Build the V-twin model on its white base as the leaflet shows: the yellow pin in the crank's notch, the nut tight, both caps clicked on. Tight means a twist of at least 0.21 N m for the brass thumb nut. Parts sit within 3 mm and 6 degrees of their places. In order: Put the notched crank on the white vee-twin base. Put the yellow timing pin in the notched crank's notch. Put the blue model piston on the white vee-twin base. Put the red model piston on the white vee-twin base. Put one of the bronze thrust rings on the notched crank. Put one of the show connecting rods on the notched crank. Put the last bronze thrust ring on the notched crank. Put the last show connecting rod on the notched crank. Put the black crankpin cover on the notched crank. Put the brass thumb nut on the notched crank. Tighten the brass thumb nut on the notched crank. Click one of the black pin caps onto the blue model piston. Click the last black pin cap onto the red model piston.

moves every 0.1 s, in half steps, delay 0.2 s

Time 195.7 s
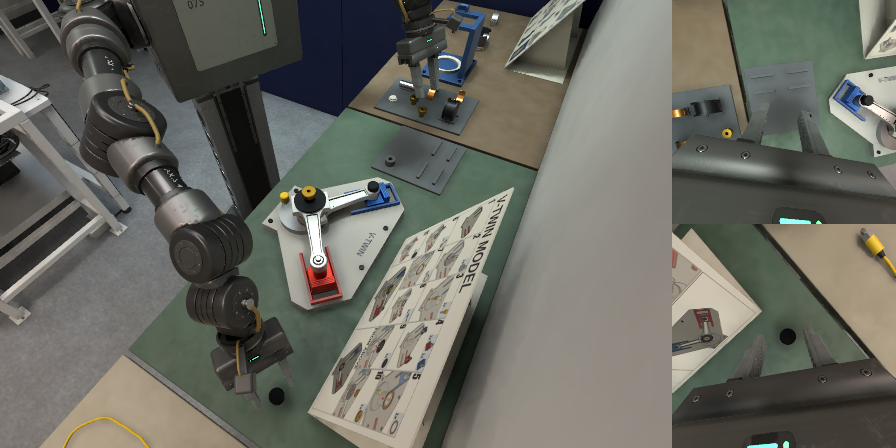C554 R473660280522591464414500448052e420583354 L554625440525591468421499438041e572544508

hold
hold
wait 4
R498500502
hold
hold
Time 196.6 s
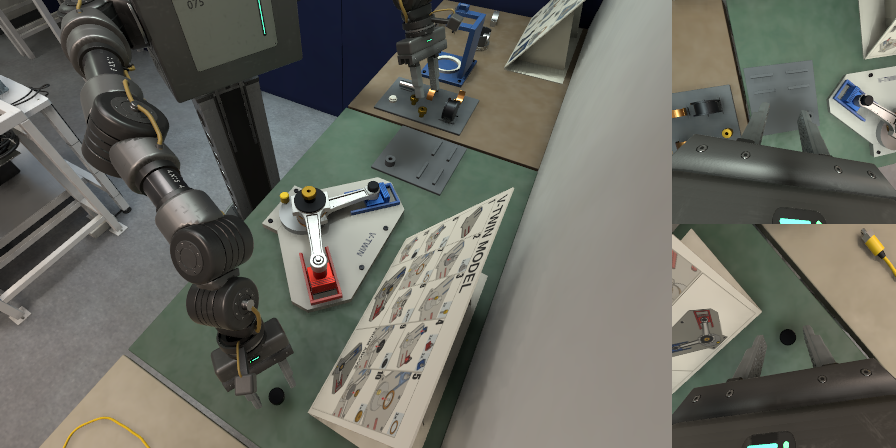C554 R473661280522591464415500448052e421584354 L554625440525591468421499438041e572544508

hold
R498522498500498500500
R496544497
R496550499
R498538498498500500500
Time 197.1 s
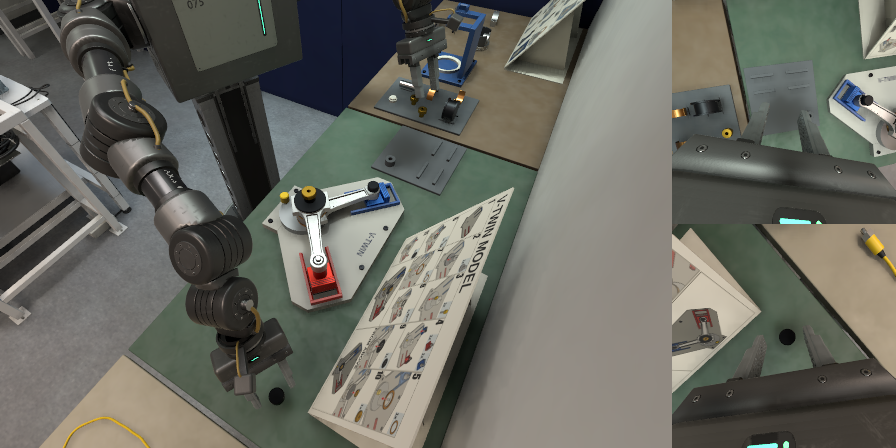C554 R473662280522591464415500448052e421585354 L554625440525591468421499438041e572544508

R500520500
hold
hold
R498500500500500500460
R498500500500500500460
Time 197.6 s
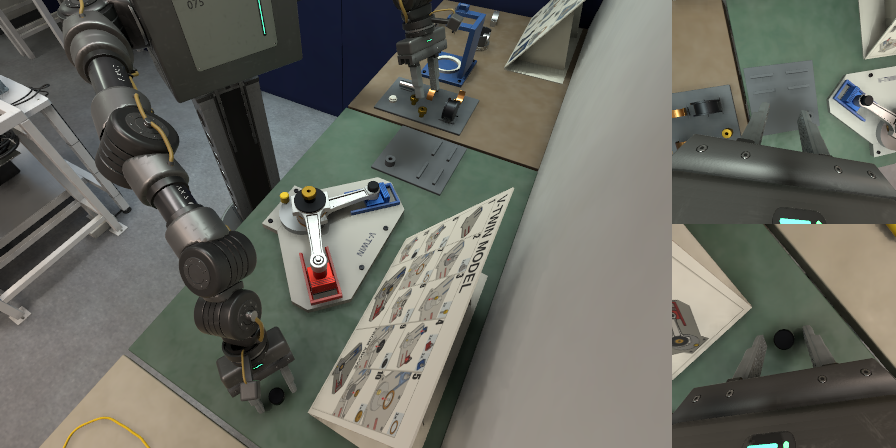C554 R472670280522591464415500447052e422591355 L554625440525591468421499438041e572544508

R500500500500500500460
R500500500500500500460
R500500500500500500468
hold
hold
